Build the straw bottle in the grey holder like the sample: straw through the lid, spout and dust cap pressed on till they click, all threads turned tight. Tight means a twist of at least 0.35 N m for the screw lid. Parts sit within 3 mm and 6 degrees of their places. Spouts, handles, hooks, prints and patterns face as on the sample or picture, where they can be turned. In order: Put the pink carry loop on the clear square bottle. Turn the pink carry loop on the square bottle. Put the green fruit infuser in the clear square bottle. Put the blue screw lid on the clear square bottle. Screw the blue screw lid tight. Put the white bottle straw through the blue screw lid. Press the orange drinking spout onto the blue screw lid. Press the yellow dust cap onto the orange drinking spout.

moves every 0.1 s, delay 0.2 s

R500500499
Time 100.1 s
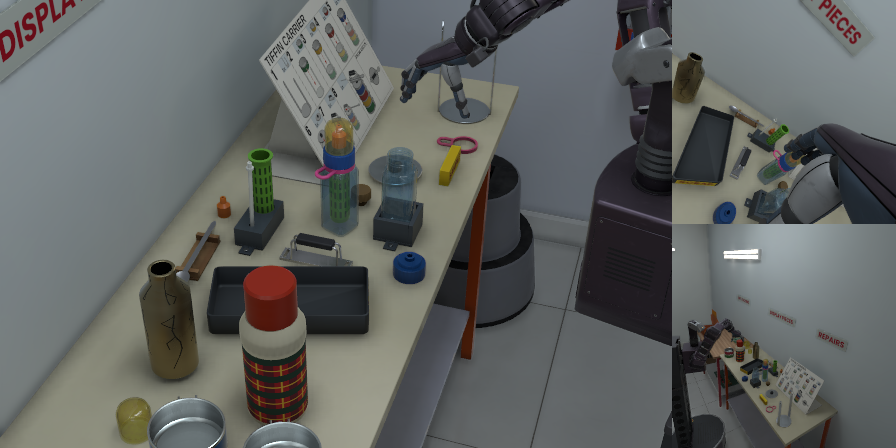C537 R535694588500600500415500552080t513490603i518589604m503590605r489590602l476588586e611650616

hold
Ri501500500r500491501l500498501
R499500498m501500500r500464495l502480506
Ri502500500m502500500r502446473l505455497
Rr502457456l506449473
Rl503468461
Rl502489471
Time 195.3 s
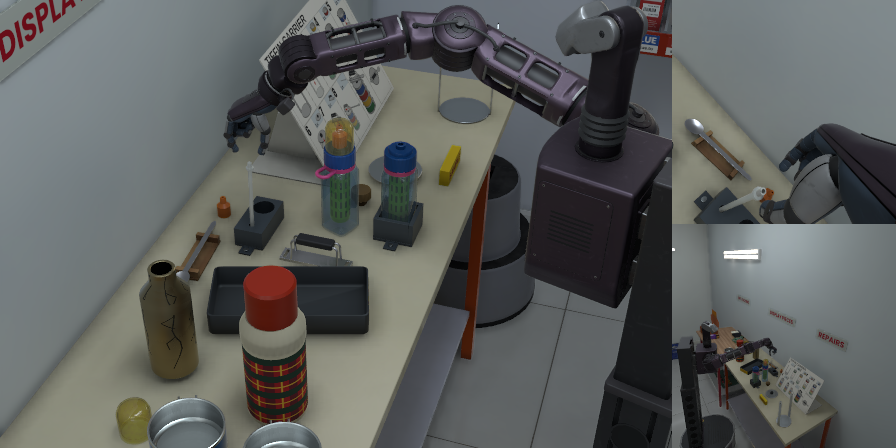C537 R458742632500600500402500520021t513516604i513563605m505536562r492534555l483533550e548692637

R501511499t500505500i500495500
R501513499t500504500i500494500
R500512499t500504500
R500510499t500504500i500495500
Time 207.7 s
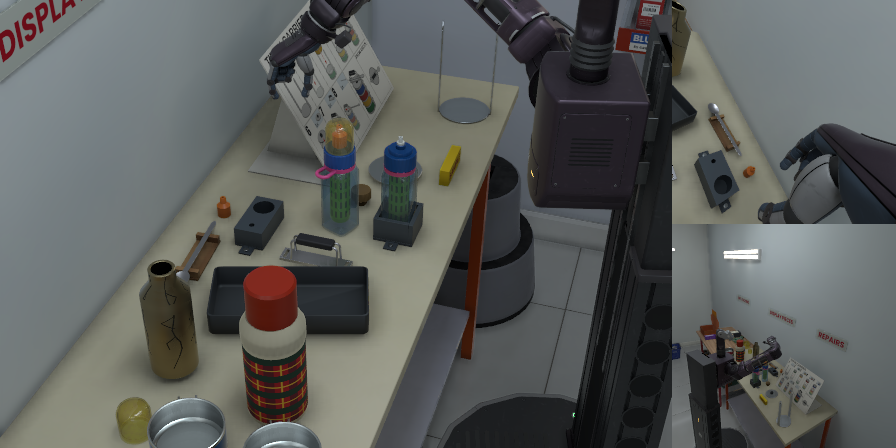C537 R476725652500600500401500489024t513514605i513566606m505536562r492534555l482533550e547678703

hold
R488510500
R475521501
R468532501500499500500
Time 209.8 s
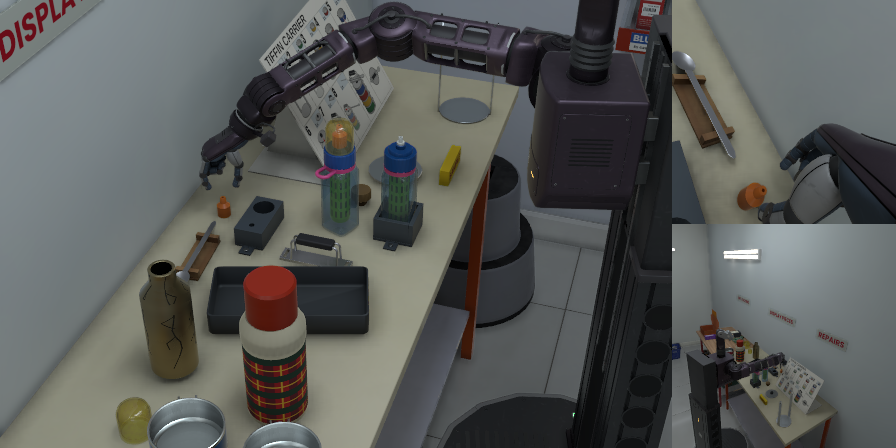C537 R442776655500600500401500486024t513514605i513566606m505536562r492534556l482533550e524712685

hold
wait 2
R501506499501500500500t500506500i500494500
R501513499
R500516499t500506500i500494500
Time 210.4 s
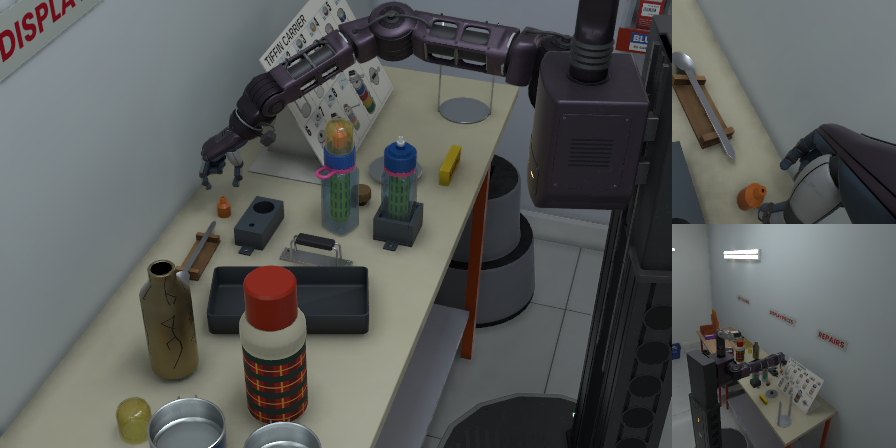C537 R442776655500600500401500486024t513514605i513565606m505536562r492534556l482533550e524712685

R500513499t500505500i500494500
R501510499t500504500i500494500
R502508499t500505500i500493500
R501505499t500505500i500493500
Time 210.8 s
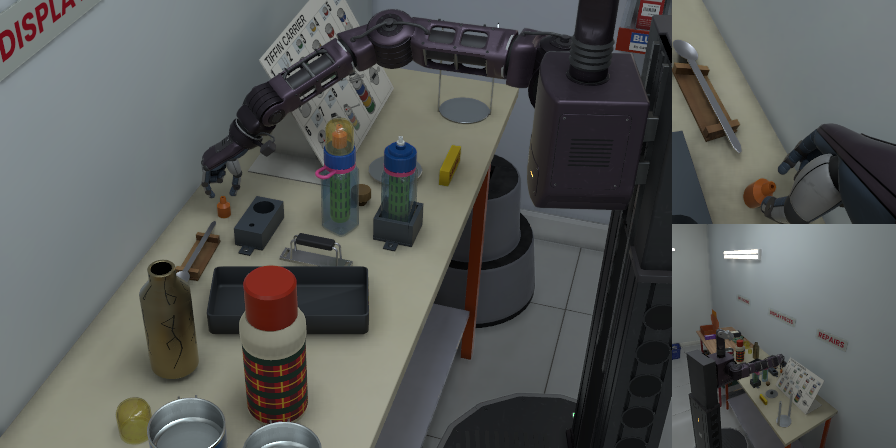C537 R442782655500600500401500485013t513521605i513557606m506536562r492534556l482533550e523716684

R501503499t500505500i501493500
Rt500505500i501493500
Rt500505500i501493500
R501500499t500503499i500495498
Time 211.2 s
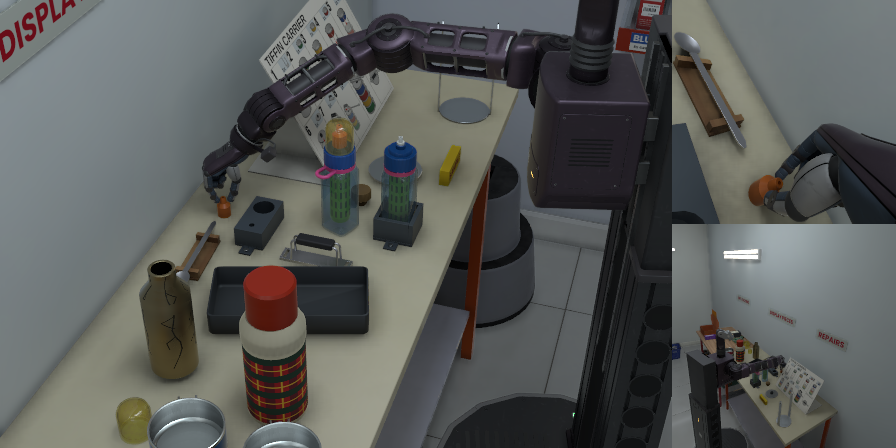C537 R442784655500600500401500485004t513526605i513549606m506536562r492534556l482533550e523717683

Rt500508497i501491496m500500499r500500499l500500499
Rt501513495i502489495m500500497r500500497l501500498
R501490499500501500500t502515495i502489495
R502471499500504500500m500500497l501501498
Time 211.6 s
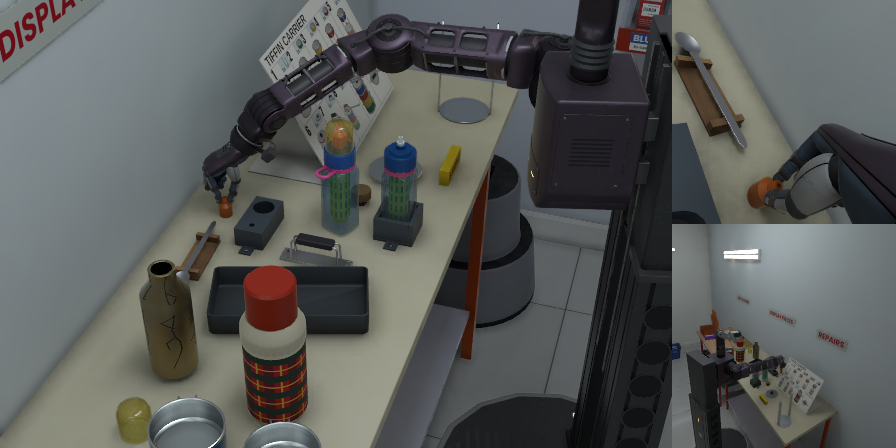C537 R442784655500600500401500486002t512526605i513546606m506536561r492534555l482533550e523717683

R503454499500507500500t502512496m500500497r500500498l501500498
R504447498500509500500i502488495r500500498e504464502
R505444498500511500500m500500497r500500498l500500498e505461499
R507445497500512500500
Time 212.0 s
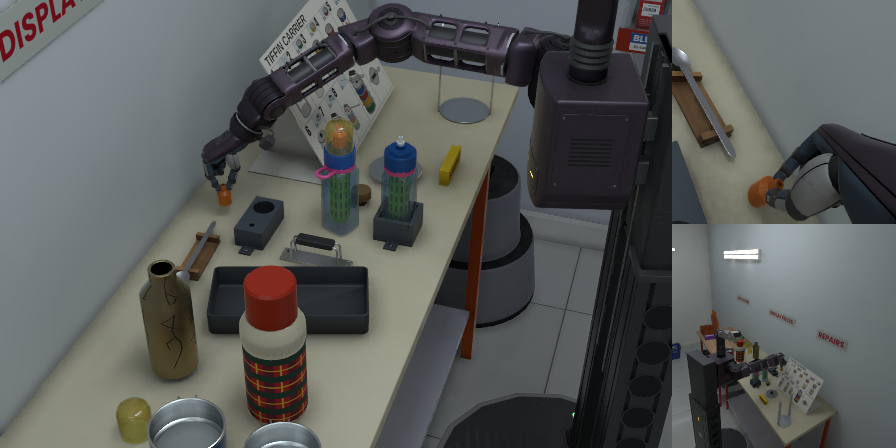C537 R442771655500600500400500492001t512528604i513547606m506536558r492534552l483533547e524707685

R510445497500512500500m500500497r500500498l500500498
R512446497500512499500
R515447497501511499500
R519449495501511500500m500501499r500501498l500501499e513466497
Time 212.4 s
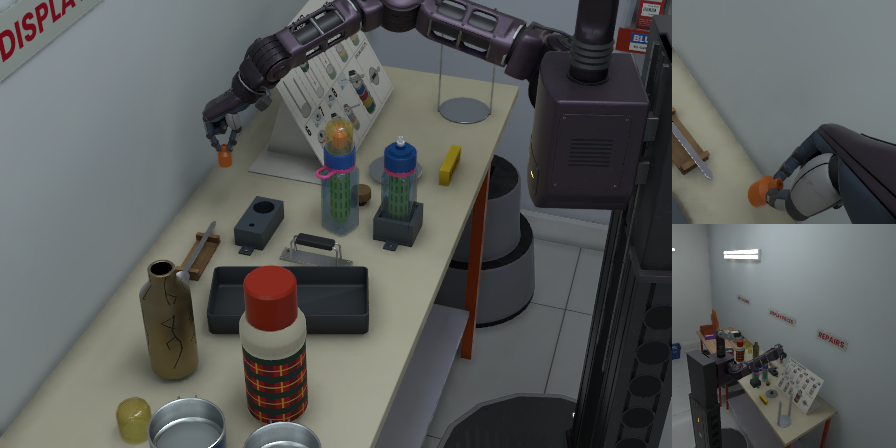C537 R445748654500600500400500510001t513528604i513547605m506536554r492534550l482533545e528692685

R524451494500512500500e516465498
R529453494500512500500e518467499
R535458493500512499500e520470501
R540464492500511499500e523470502
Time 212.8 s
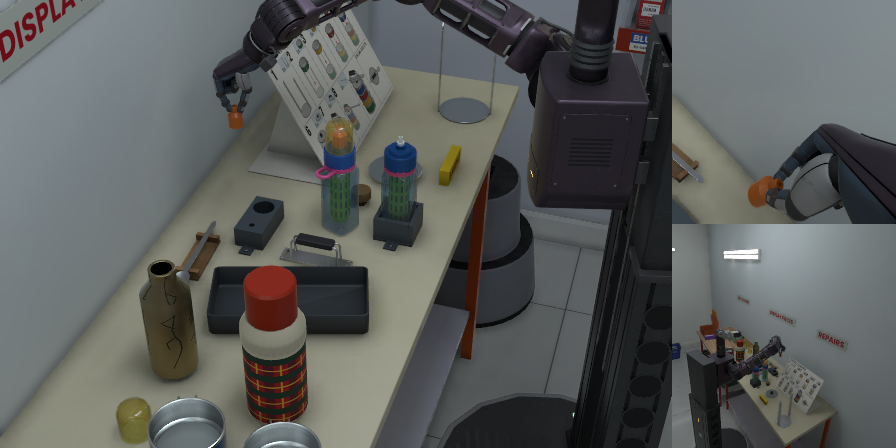C537 R453728653500600500404500526002t513528604i513547605m506537553r492534548l482534544e534678684

R545471491500511500500e527466500
R549480490500512500500e531463496
R553488489500512499500e533465494
R555495489500512499500e531472496
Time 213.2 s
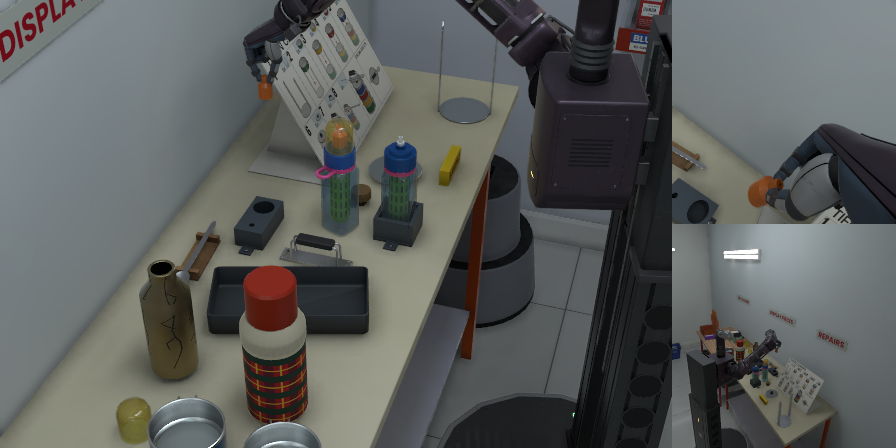C537 R470714650499600500409499542002t513528604i513547605m506537553r492534548l482534544e545664684

R554500489500511499500e530475493
R554503490500511499500e531475489
R554506489500512499500e529479488
R554509489500512499500e524484489
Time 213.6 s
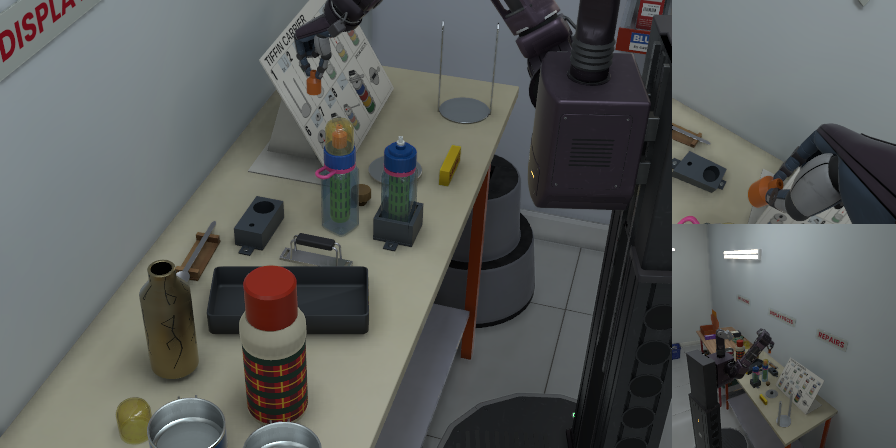C537 R493712646499600500418499557002t513528604i513547605m506537553r492534548l482534544e559653681

R552514489500512498500e520487488
R550520490500512498500
R542527490500511499500
R529532492500509499500
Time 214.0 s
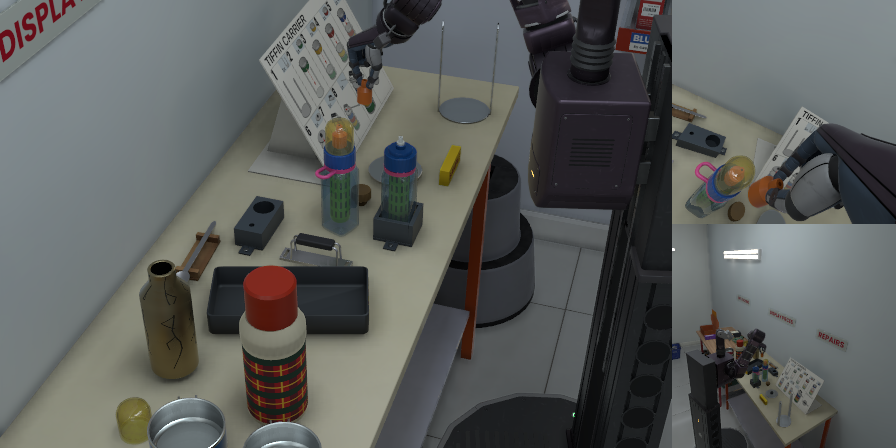C537 R515716642500600500429500570002t513528604i513547605m506537553r492534548l482534544e568647676

R517528495500507499500e489502488
hold
R501504499
hold
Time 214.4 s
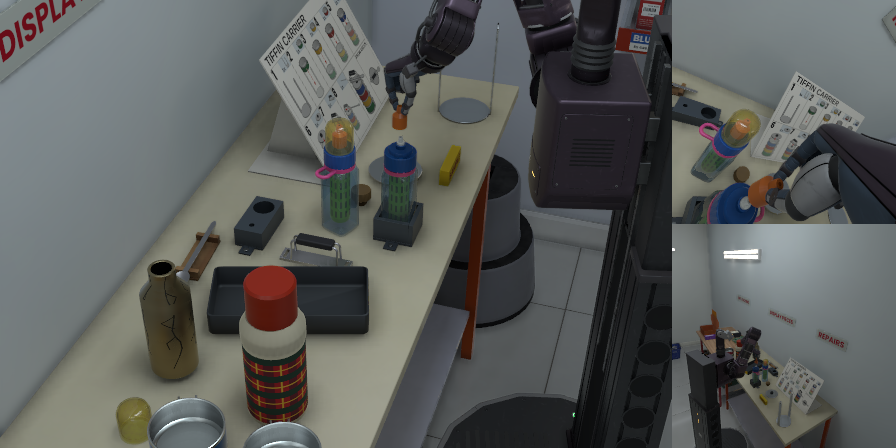C537 R525727640500600501438499578002t513528604i513547605m506537553r492534548l482534544e566646671

hold
hold
hold
R500500498
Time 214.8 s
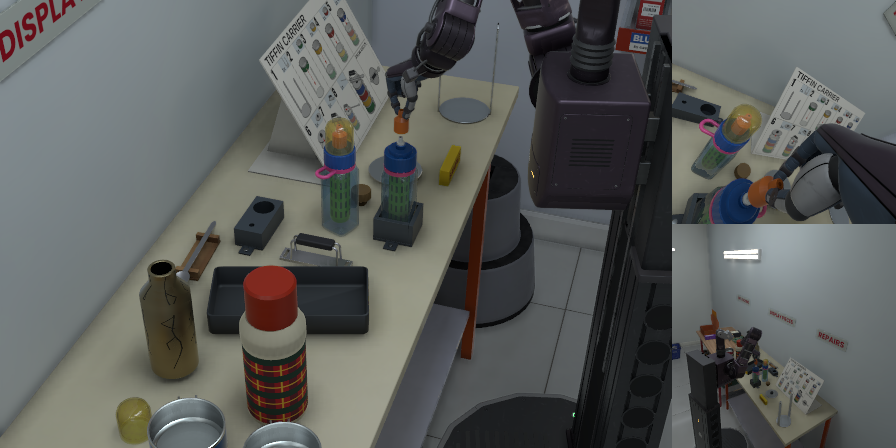C537 R525728640500600500438500578002t513528604i513547605m506537553r492534548l482534544e566646671

R499500498
hold
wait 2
R501502500t503512496r500501499l500501499
R501503501501500499500
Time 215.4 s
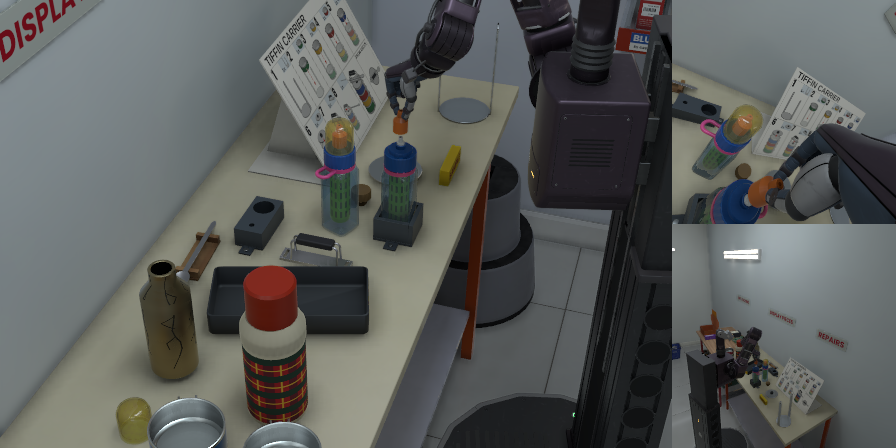C537 R525728640500600500438500578002t513528604i513547605m506537553r492534548l482534544e566647671

R500507500
R500510499
R500512499
R500512499
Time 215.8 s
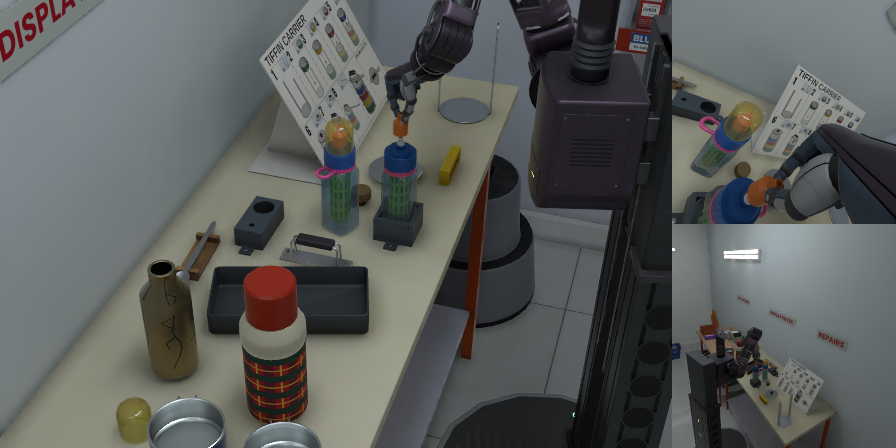C537 R525731640501600501438500578002t514528604i513547605m506537553r492535547l482535543e564647670

R500511499
R500510499
R501508499
R501507499
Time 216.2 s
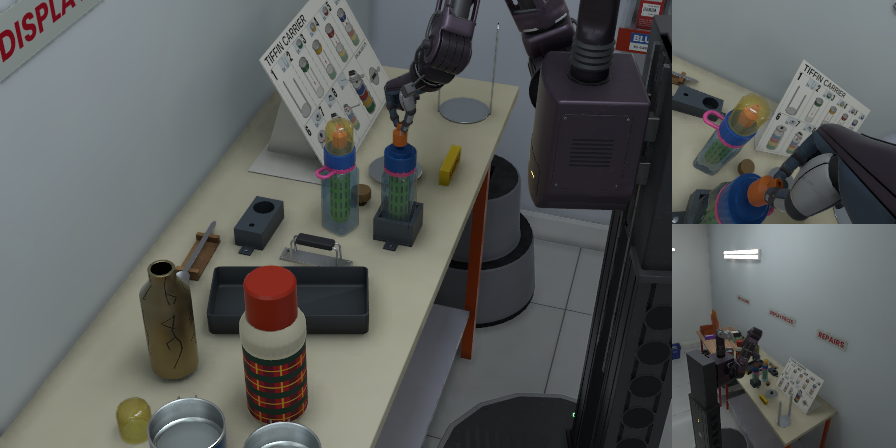C537 R525735640501600501438500578002t514528604i513547605m506537553r492535547l482535543e561648668

R500505499
R500502499
hold
hold
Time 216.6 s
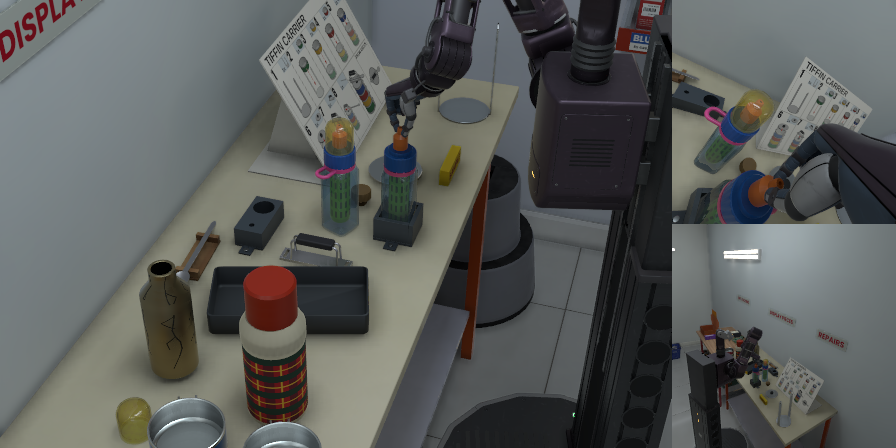C537 R525737640501600501438500578002t514528604i513547605m506537553r492535547l482535543e560649667

R500504499t501519493i503482492
R500506499t503525489i505476488r499501500
R500508499t503526489i505475487
R500510499t503525489
R500512499t503525489i505475486
R500512499e489506499
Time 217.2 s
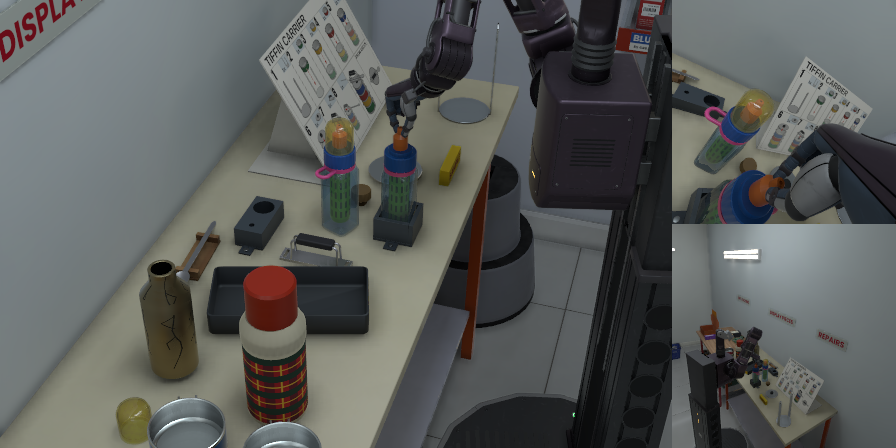C537 R525737640500600501438499578001t513529604i513547605m506537553r491536547l482535543e560649667

R499513499
hold
hold
R500504499t502519492i504481491
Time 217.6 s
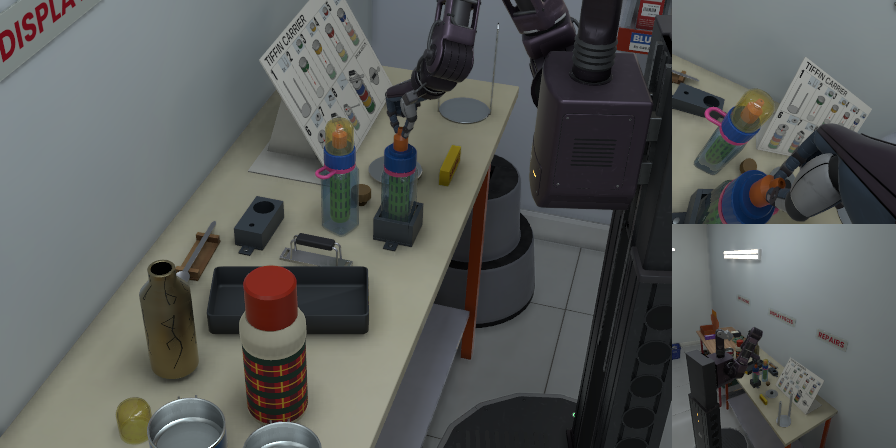C537 R525738640499600502438498578001t513528604i514547605m506537553r491536547l482535543e558649667

R500497499t500507498i501493498
R499496499t500498500i500501500
R500497499t500497500i500503500
Rt500495500i499504500
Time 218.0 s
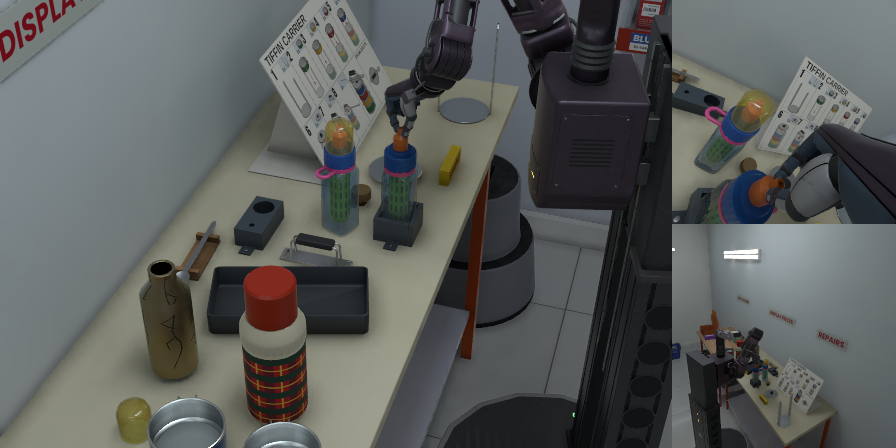C537 R525737640501600501438500578003t512527604i513548605m506537553r491536547l482535543e559649668

Rt500490500i499512499m500500502r500498502l500500502
Rt500492500i499510500m500499506r500498503l500499502
Rt500496500m500500505r500499505l501498505
Rm500500505r500499504l500499503
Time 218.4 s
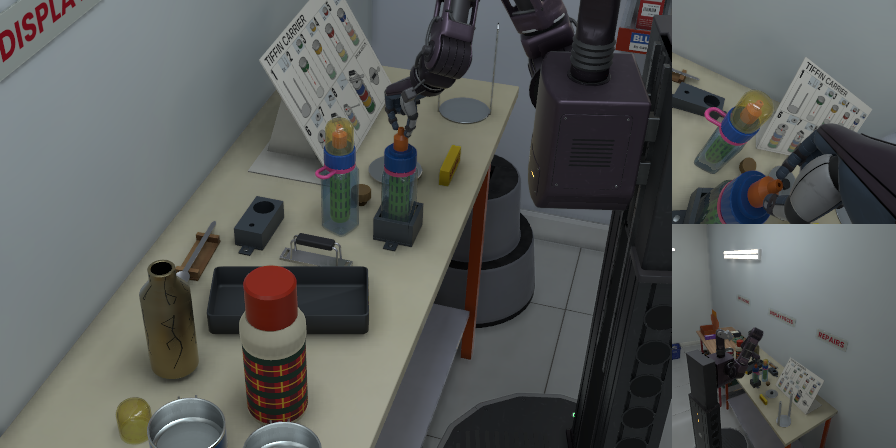C537 R525736640501600501438500578016t512519604i512558605m506537555r491534549l482534544e559649669

R500500500m500500504
Rr500500502l500500501
Rl501500501
Rr500500502l501500501
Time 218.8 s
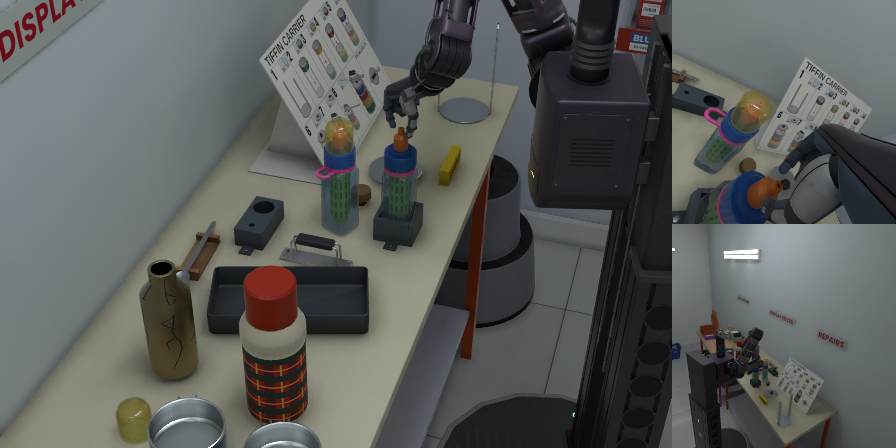C537 R525736640501600501438500578017t512518604i512560605m506536561r491534553l482533548e559649669

Rl500500501
Rm499500501r500500502l500500501
R500492499t500488500i500513500l500500501
R497478499t500476500i500524500
R490469499l501500501
R480467501e514495506
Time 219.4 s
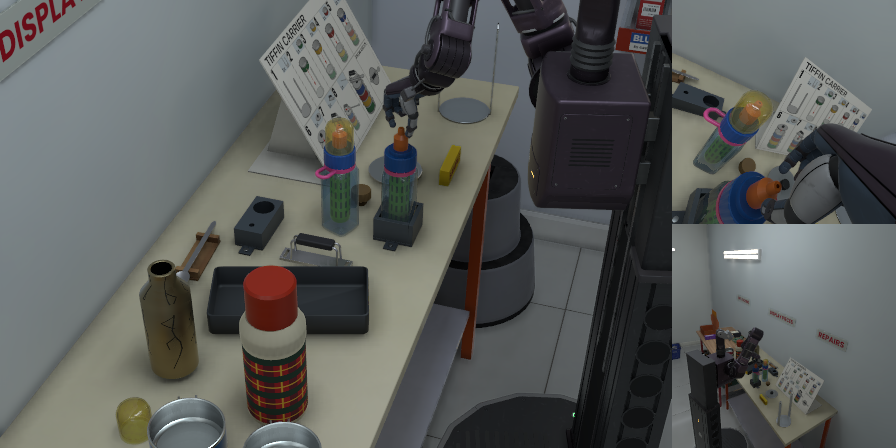C537 R525734640501600501438500578026t512513604i512567606m505536562r491534556l482533549e562648671

R471470501e510496499
R465474500499500501500e500500498
R467484500
R471498502
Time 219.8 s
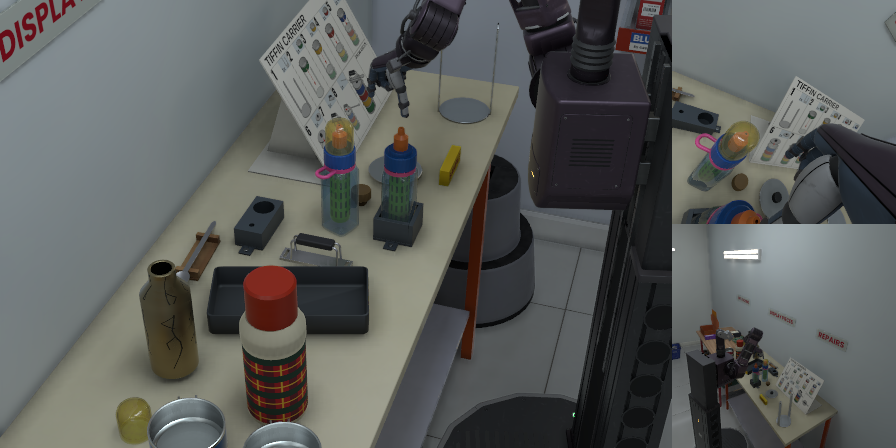C537 R516721641501600501438500578053t512494604i512584605m505536562r491534556l482533550e565647672

R481506501
R492505499
hold
hold
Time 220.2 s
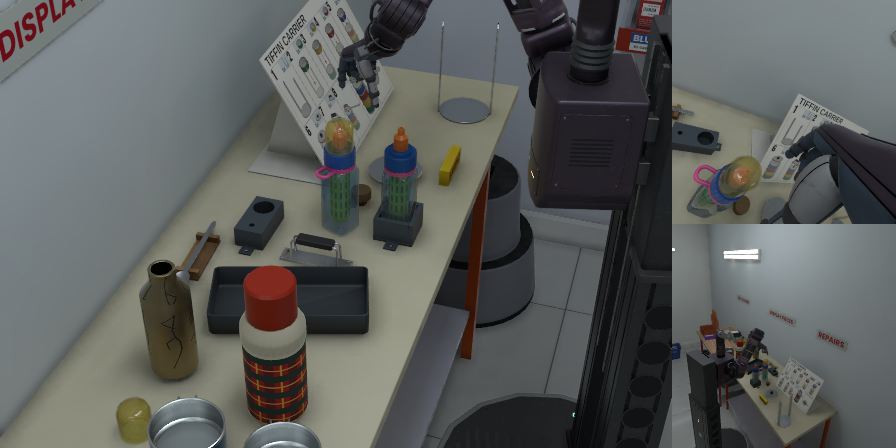C537 R505720642501600500438501578053t512494604i512584605m505536562r491534556l482533550e560650672

hold
hold
R500500499
B502504503
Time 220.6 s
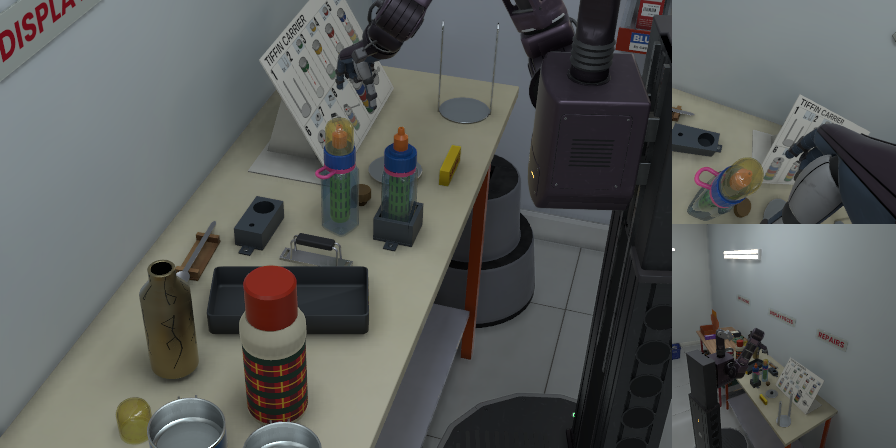C537 R505720642500600500438500578053t512494604i512584605m505536562r491534556l482533550e560650672

B506515513
B512530527
B516542537
B519548542
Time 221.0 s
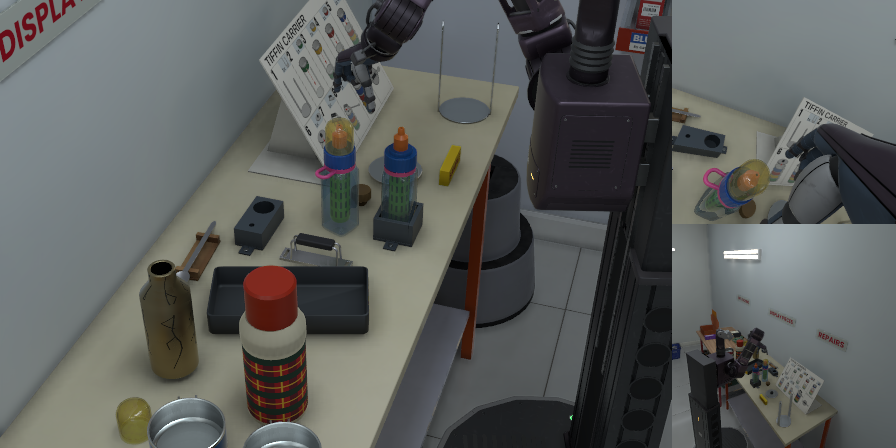C537 R504720636500600499436501577053t512494604i512584605m505536562r491534556l482533550e558650668

B518547541
B515538534
B510525523
B504511510
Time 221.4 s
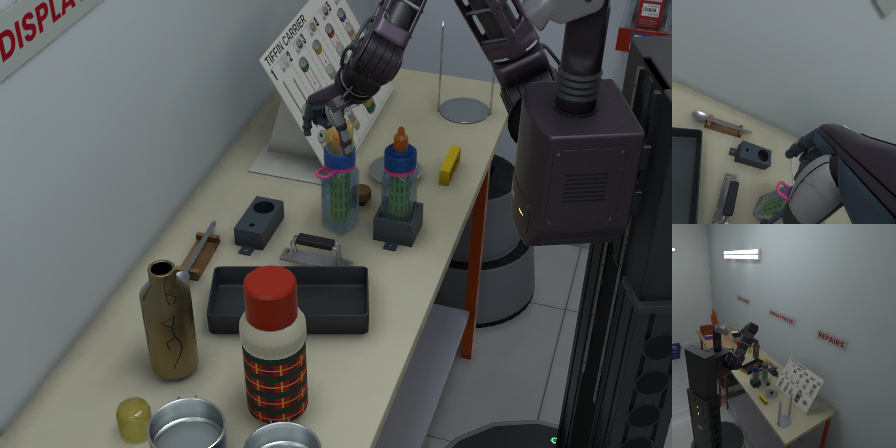C537 R491720598501600501426500568053t512494604i512584605m505536562r491534556l482533550e541650637

B505509509
B513519520
B521534533
B526543540
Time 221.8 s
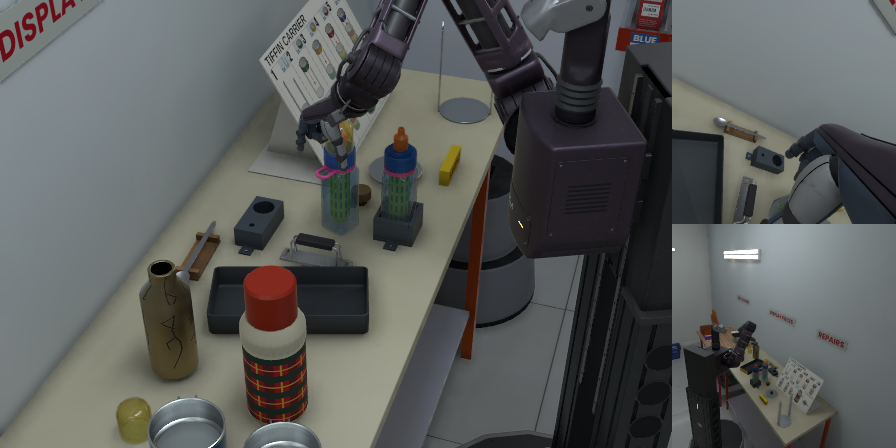C537 R490719590500600499423501564053t512494604i512584605m505536562r491534556l482533550e537650628

B527544542
B524539537
B517528527
B509514514
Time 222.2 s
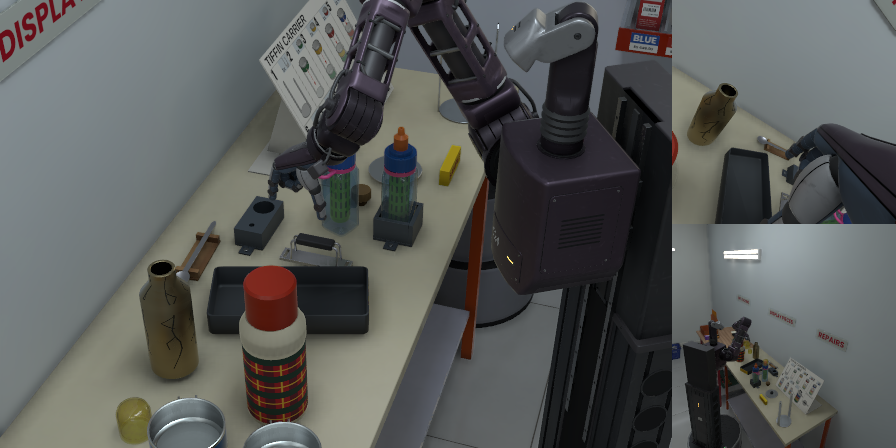C537 R481720553501600501416500555053t512494604i512584605m505536562r491534556l482533550e524650600

B505507509
B512513515
B523525528
B531535538
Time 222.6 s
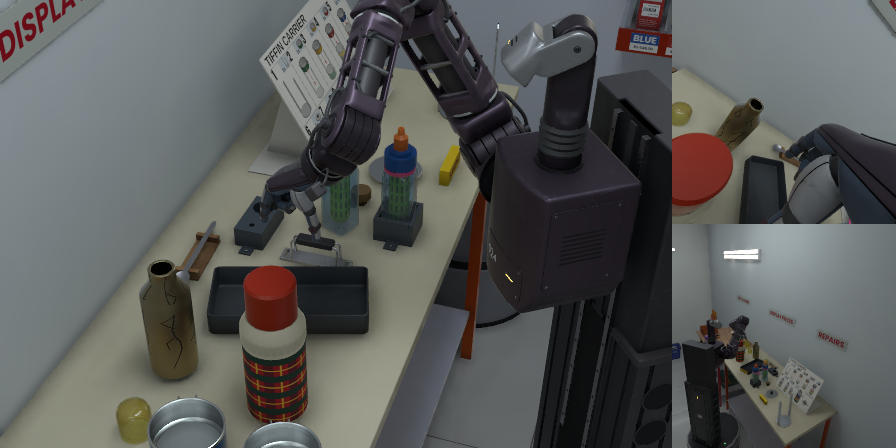C537 R480719545500600499414500551053t512494604i512584605m505536562r491534556l482533550e520650591

B534539542
B532537540
B526530532
B516518520
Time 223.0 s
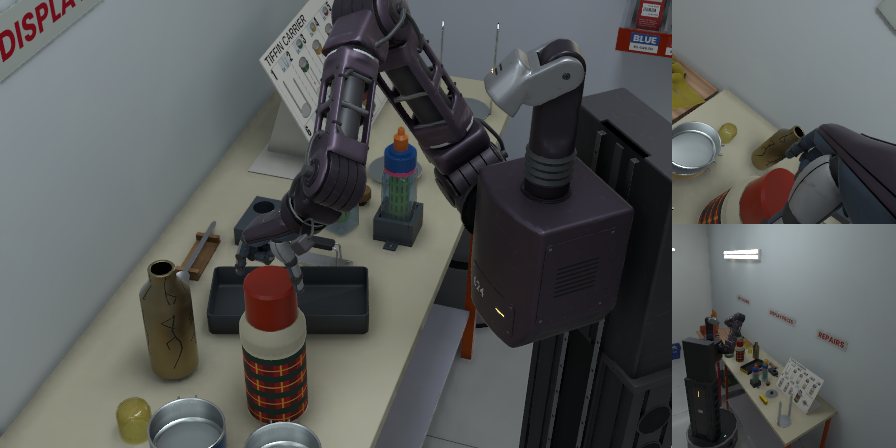C537 R473720509501600501408500540053t512494604i512584605m505536562r491534556l482533550e508650563

hold
hold
hold
hold
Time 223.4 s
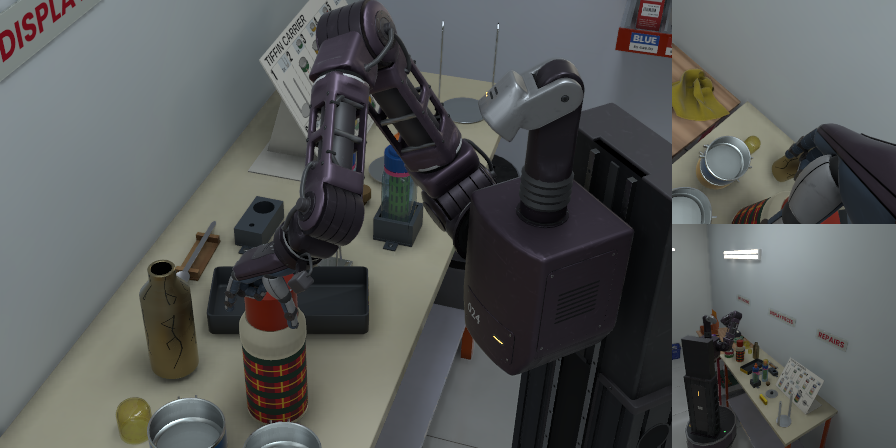C537 R473720501500600500407500537053t512494604i512584605m505536562r491534556l482533550e506649555

hold
hold
hold
hold
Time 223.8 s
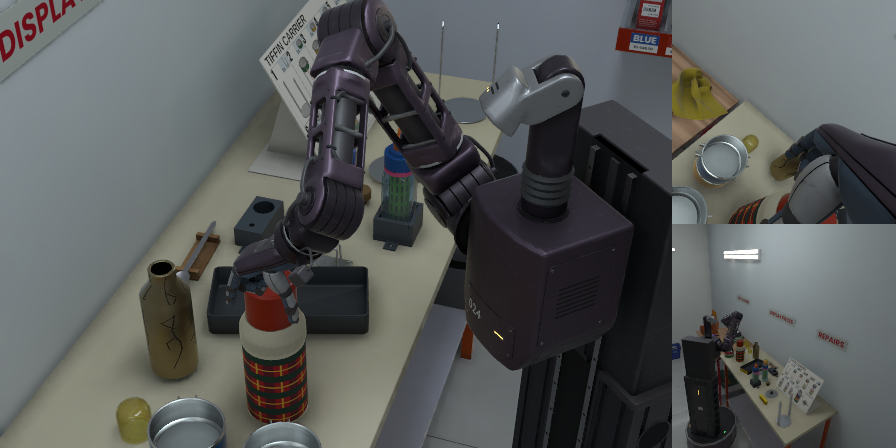C537 R473720501500600500407500537053t512494604i512584605m505536562r491534556l482533550e506650555

R485505505500496500500
R467512509500491500500
R457522513500487500500
R455529514500485500500
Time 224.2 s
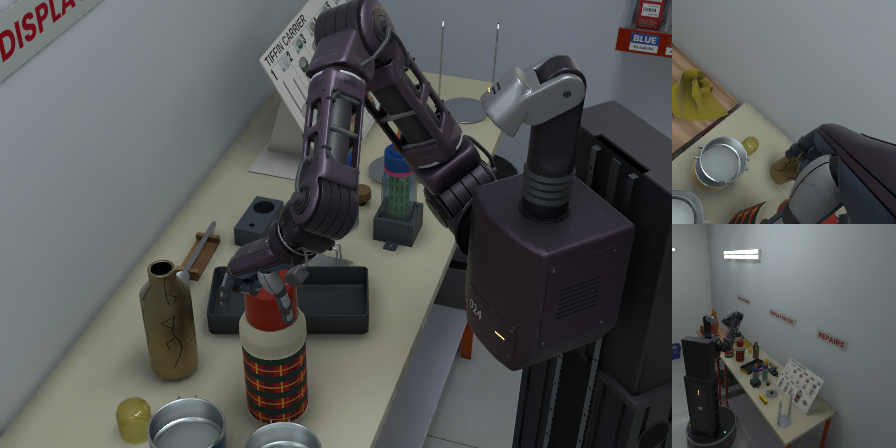C537 R467722503501600500405500532053t512494604i512584605m505536562r491534556l482533550e501652558

R457533513500484501500e464532526
R458534512500484501500e459543531
R458535512499484501500e461551533
R458537513499484501500e466555533
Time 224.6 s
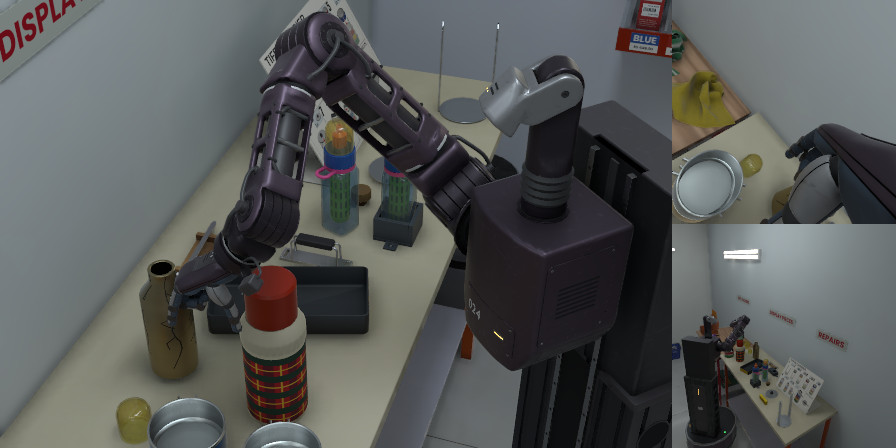C537 R449735509501600501400501510053t512494604i512584605m505536562r491534556l482533550e487665568

R461538512499484501500e473555530
R463540512500484501500e478556526
R466544511500484501500e483555520
R470546509500484501500e489545514
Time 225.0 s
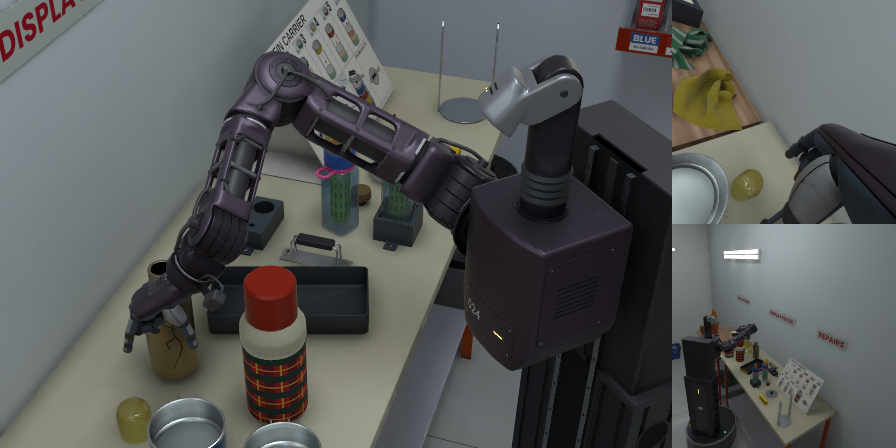C537 R431751514501600500401501487053t512494604i512584605m505536562r491534556l482533550e475687580

R478545507499485501500e493533507
R487540504499487501500
R495524501
R500508500
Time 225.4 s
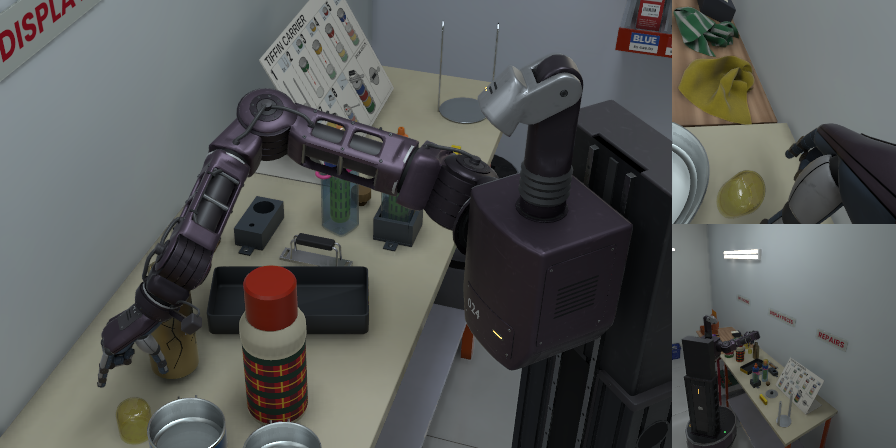C537 R422770518500600500406500466053t512494604i512584605m505536562r491534556l482533550e471702583

R502500499500499500500
hold
hold
hold
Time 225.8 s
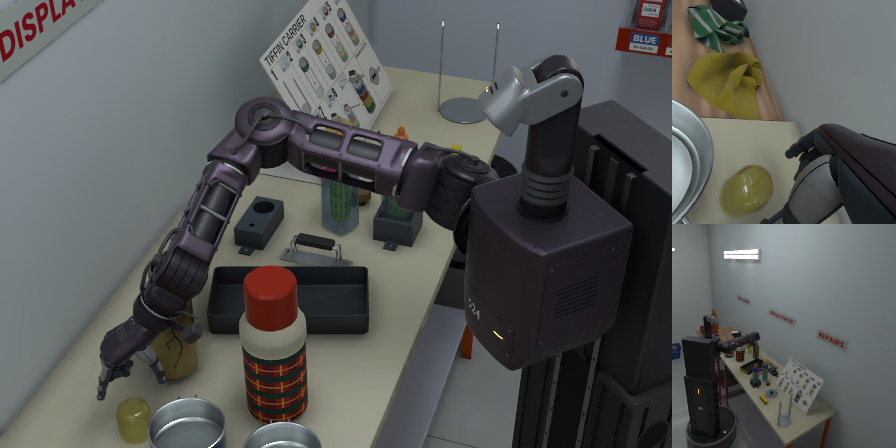C537 R421772518500600500407500464053t512494604i512584605m505536562r491534556l482533550e471704583

hold
hold
R502498499
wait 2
R501499500
hold
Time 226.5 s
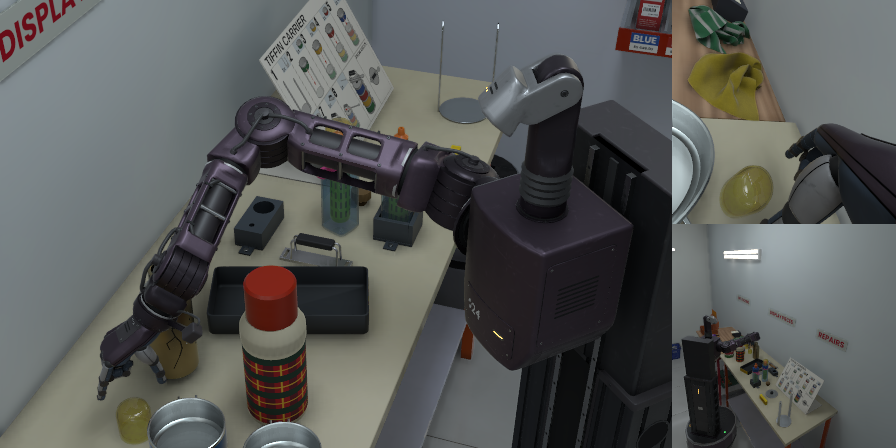C537 R421772518500600500407500464053t512494604i512584605m505536562r491534556l482533550e471703583

hold
R501500495500494501500e500505502
R500500492499488501500e499509502
R500500494499491500500e500508504
R500500498500496500500
hold
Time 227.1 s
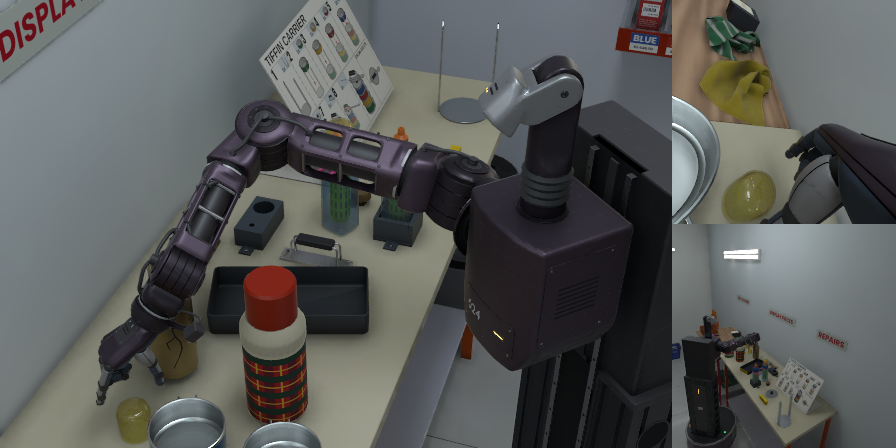C537 R421772516500600499411499454053t512494604i512584605m505536562r491534556l482533550e471706584

R502499499
hold
R502504499t500507500i500495500
R502514499
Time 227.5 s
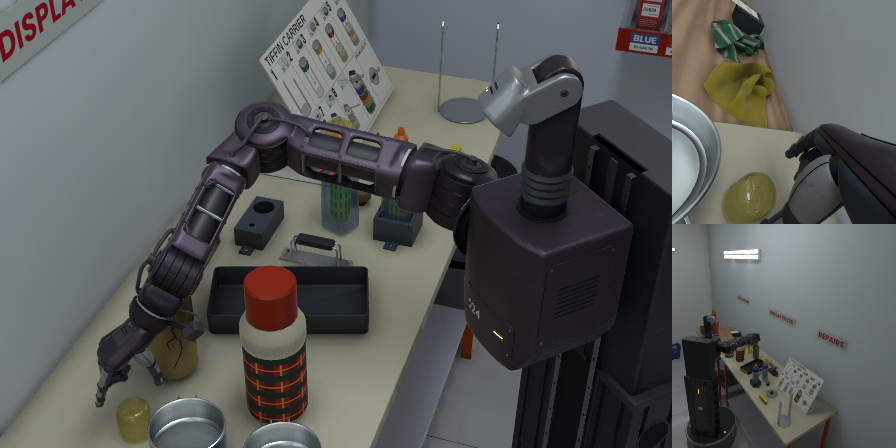C537 R421772516500600500412500453053t512494604i512584605m505536562r491534556l482533550e471706584

R502519499t500506500i500496500
R501518500t500506500i500496500
R501515500t500506500i500496500
R501512500t500506500i500496500
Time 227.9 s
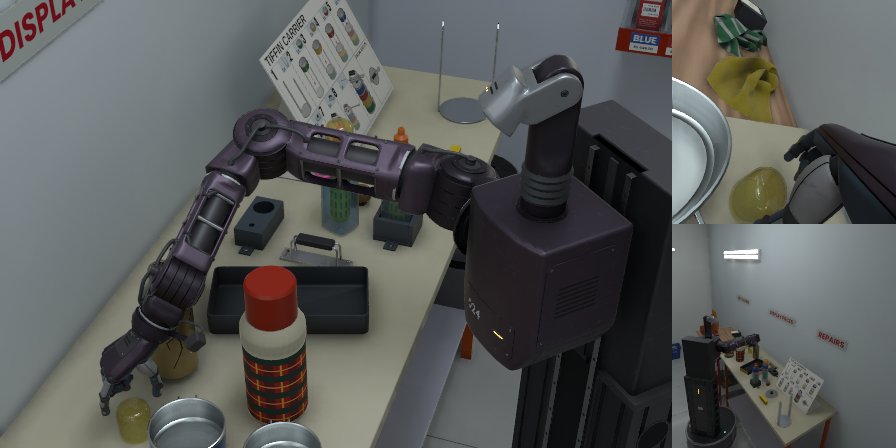C537 R421779515500600500412500453043t512502604i512578605m505536562r491534556l482533550e470710583

R501509499t500505500i500496500
R501507499t500504500i500496500
Rt500503500i500496500
Rt500504500i500496500
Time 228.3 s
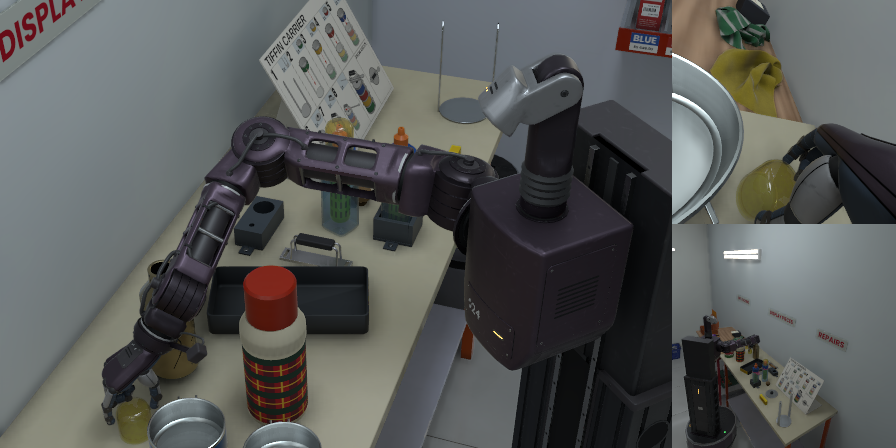C537 R421783516500600500412500453033t512508604i512573605m505536562r491534556l482533550e470712582

R502500500t501500500i500499500
Rt501507500i501493500m500500499r500500499
Rt501514499i501486499m501500497r500500497l500500498
Rt501518498i502482498
Rm500500497
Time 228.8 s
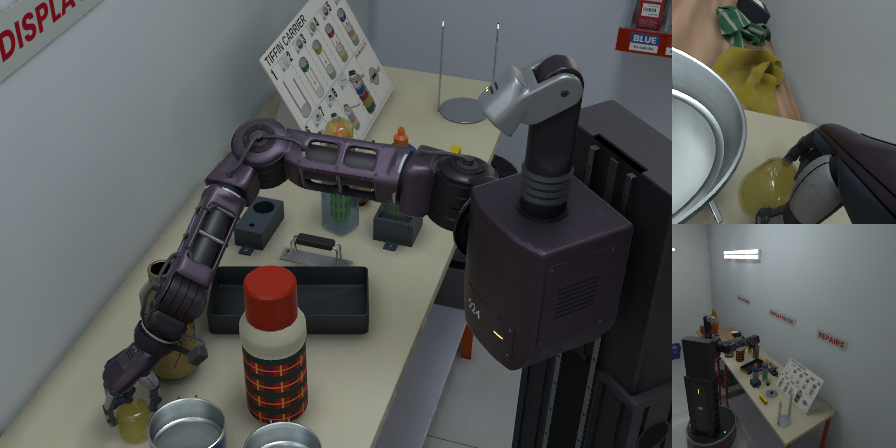C537 R421783516500600500412500453031t513510604i513570605m505537562r491534556l482533550e470712582

Rt501519497i502481497m500500497r500500498l501500498
R501500500i501481497r500500498
Rm500500497r500500498l500500498
Rr500500498l500500498
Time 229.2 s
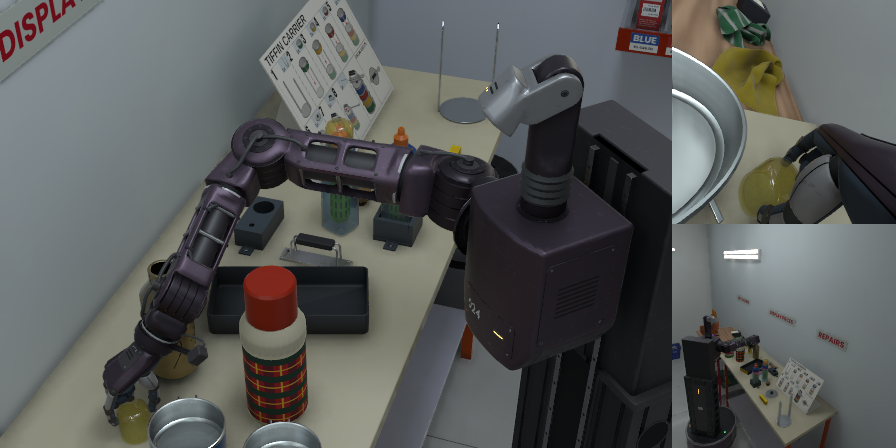C537 R421783516500600500412500453028t512512605i513569605m505537558r491534552l483533547e470712583

hold
Rm500500498r500500498l500501498
R501497500
R501480500e502487503
R502460500m500501498r500501498l500501499
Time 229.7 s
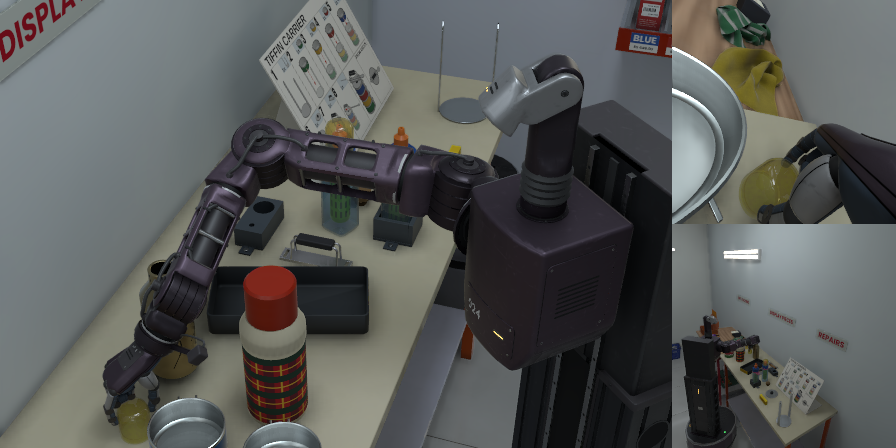C537 R421783516500600500412500453027t512512605i513568605m505537555r492534550l482534544e470712583

R505446501
R507443502
R509443504e510474513
R511443505e511474512
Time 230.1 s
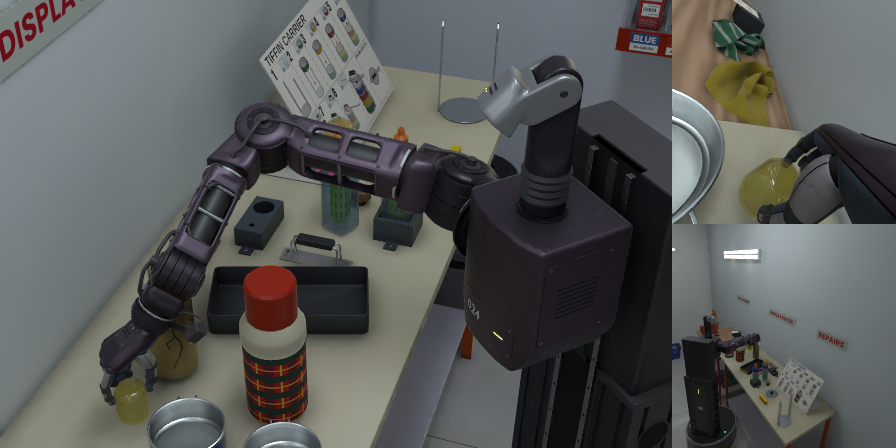C537 R422767516499600500412499453028t512512605i513568605m505538553r492534548l482535543e472703587

R515445507e512477514
R519447510e513480515
R524449513
R528452515
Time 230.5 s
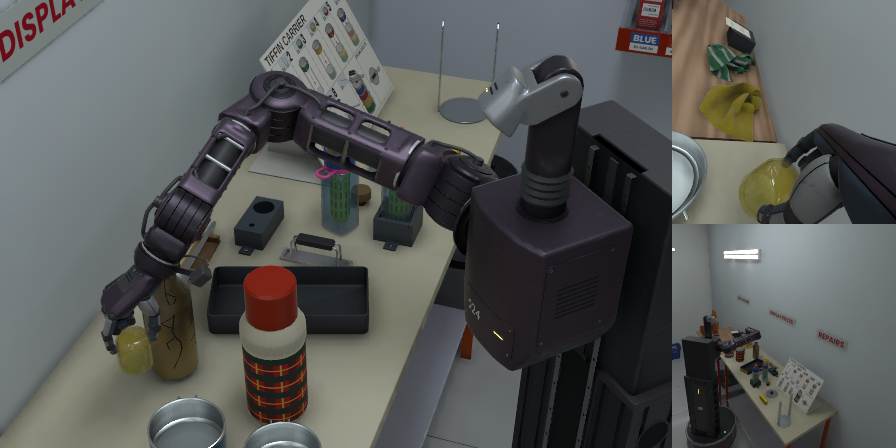C537 R427744519499600500412499453028t512512605i513568605m505538552r492534548l482535543e477693593

R533456518
R537461520e520490524
R540464522e524487525
R541468523e526488525
